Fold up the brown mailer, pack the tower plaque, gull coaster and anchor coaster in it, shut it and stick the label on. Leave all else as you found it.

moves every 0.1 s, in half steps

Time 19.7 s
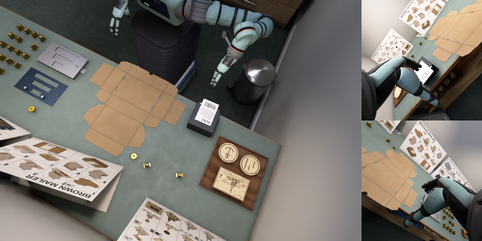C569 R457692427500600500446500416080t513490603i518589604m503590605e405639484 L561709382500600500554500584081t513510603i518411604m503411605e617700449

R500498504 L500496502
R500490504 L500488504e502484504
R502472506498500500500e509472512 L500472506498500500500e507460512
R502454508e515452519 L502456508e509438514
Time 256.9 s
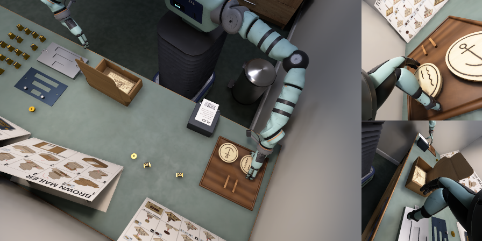C569 R406721428500600500566500425061t512502605i517577606m503576605e406688514 L601748293499600498523502597081t513515601i518405602m503406603e628673380

Lt500495503i500504502m500501500
Lt500493502i499506502m500504501
Lt500488502i499508502m500504501
L500498502t500484503i499510503m500507502
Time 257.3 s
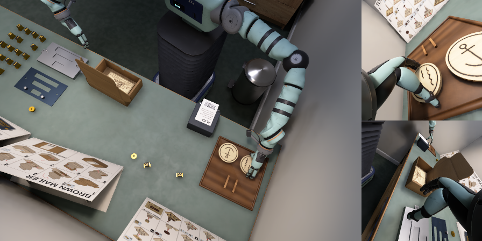C569 R406721428500600500566500425061t512502605i517577606m503576605e406688514 L601748293499600498523502597081t513512602i518410604m503411605e628673381

hold
Lt500483505i500512504m500507501
Lt501483505
hold
hold
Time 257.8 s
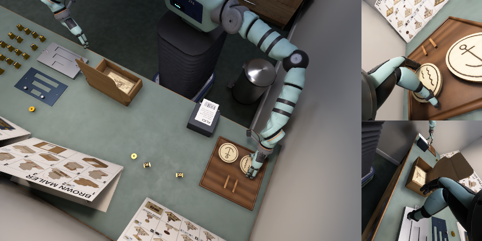C569 R406721428500600500566500425061t512502605i517577606m503576605e406688514 L601748293499600498523502597081t512512601i518410604m503412605e628673380

hold
Li501496498
Li501497499m500505501
Li501497499
Li501497499m500507501
Li501497499m501509501
Lt500486504i500497498m501510501
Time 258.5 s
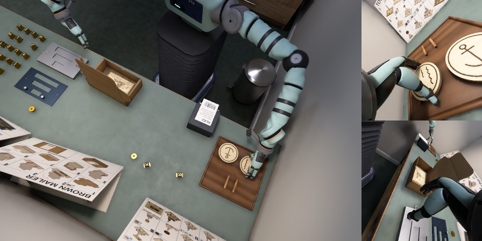C569 R406721429500600500566500425061t512502605i517577606m503576605e406688514 L601748293500600498523502597081t513508603i519405602m503409605e628673380

hold
Li499500500
Li499498499
Li499497498m501508501
Lm501509501
Li500499499
L502498502t500489502i501498499m500510501
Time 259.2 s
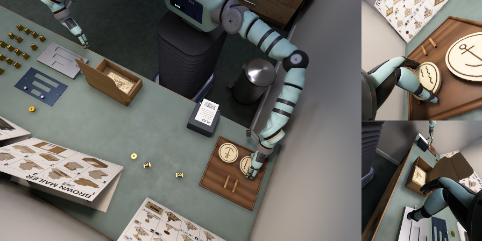C569 R406721428500600500566500425061t512502605i517577606m503576605e406688514 L601748293499600498523502597081t513506605i518405601m503408605e628673380

L502492502
L500484502
L500470502i501500500
L500464502
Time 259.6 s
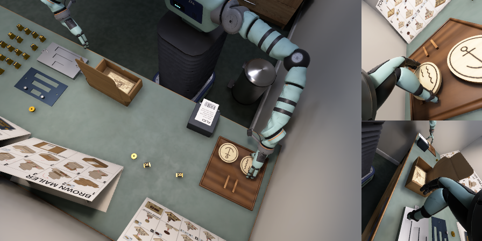C569 R406721428500600500566500425061t512502605i517577606m503576605e406688514 L601745293499600498523503597081t513505605i519404601m503408605e628672381

L500476502
L500490502i499499500m501509501
Li499498499
Li499497498
